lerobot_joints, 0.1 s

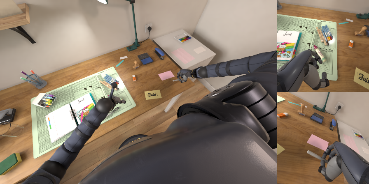R joints 14 88 -68 89 9 0 97, 373 -547 823, 1 18 -98, 97 -23 -4, 0, tips 17 37 105, 19 55 107, 7 45 63, -10 43 56, -22 42 51. L joints 23 14 -62 106 10 -77 107, 415 -79 865, -8 -63 -78, -84 -37 39, 18, tips 17 -24 106, 17 -70 108, 6 -43 74, -10 -41 66, -22 -39 60. Torso joints 791. Camera 108 -33 1485, 43 -24 -87, -49 -87 0
{"right_j1.pos": 13.9, "right_j2.pos": 88.4, "right_j3.pos": -67.7, "right_j4.pos": 88.7, "right_j5.pos": 9.4, "right_j6.pos": 0.3, "right_j7.pos": 96.9, "right_grip.pos": 0, "right_thumb_x.pos": 17.3, "right_thumb_y.pos": 36.7, "right_thumb_z.pos": 105.0, "right_index_x.pos": 18.9, "right_index_y.pos": 54.8, "right_index_z.pos": 106.7, "right_middle_x.pos": 6.7, "right_middle_y.pos": 45.0, "right_middle_z.pos": 62.6, "right_ring_x.pos": -10.4, "right_ring_y.pos": 42.8, "right_ring_z.pos": 55.8, "right_little_x.pos": -21.9, "right_little_y.pos": 41.7, "right_little_z.pos": 51.3, "left_j1.pos": 22.6, "left_j2.pos": 14.5, "left_j3.pos": -62.0, "left_j4.pos": 106.3, "left_j5.pos": 10.0, "left_j6.pos": -77.1, "left_j7.pos": 106.7, "left_grip.pos": 18, "left_thumb_x.pos": 16.9, "left_thumb_y.pos": -24.1, "left_thumb_z.pos": 106.3, "left_index_x.pos": 17.0, "left_index_y.pos": -69.9, "left_index_z.pos": 107.8, "left_middle_x.pos": 6.2, "left_middle_y.pos": -43.5, "left_middle_z.pos": 73.9, "left_ring_x.pos": -9.8, "left_ring_y.pos": -40.6, "left_ring_z.pos": 66.3, "left_little_x.pos": -21.5, "left_little_y.pos": -38.6, "left_little_z.pos": 59.5, "t1.pos": 791.5}

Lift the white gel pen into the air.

{"right_j1.pos": 24.5, "right_j2.pos": 88.7, "right_j3.pos": -77.9, "right_j4.pos": 90.6, "right_j5.pos": 19.1, "right_j6.pos": -1.4, "right_j7.pos": 89.6, "right_grip.pos": 0, "right_thumb_x.pos": 20.5, "right_thumb_y.pos": 52.8, "right_thumb_z.pos": 96.0, "right_index_x.pos": 22.3, "right_index_y.pos": 39.9, "right_index_z.pos": 96.6, "right_middle_x.pos": 6.8, "right_middle_y.pos": 45.1, "right_middle_z.pos": 62.5, "right_ring_x.pos": -10.1, "right_ring_y.pos": 42.3, "right_ring_z.pos": 55.9, "right_little_x.pos": -21.5, "right_little_y.pos": 41.7, "right_little_z.pos": 51.3, "left_j1.pos": 21.9, "left_j2.pos": 14.3, "left_j3.pos": -61.4, "left_j4.pos": 106.3, "left_j5.pos": 9.9, "left_j6.pos": -76.2, "left_j7.pos": 107.6, "left_grip.pos": 18, "left_thumb_x.pos": 16.8, "left_thumb_y.pos": -24.1, "left_thumb_z.pos": 106.3, "left_index_x.pos": 17.0, "left_index_y.pos": -69.8, "left_index_z.pos": 107.8, "left_middle_x.pos": 6.2, "left_middle_y.pos": -43.5, "left_middle_z.pos": 74.0, "left_ring_x.pos": -9.9, "left_ring_y.pos": -40.6, "left_ring_z.pos": 66.5, "left_little_x.pos": -21.3, "left_little_y.pos": -38.6, "left_little_z.pos": 59.5, "t1.pos": 791.5}
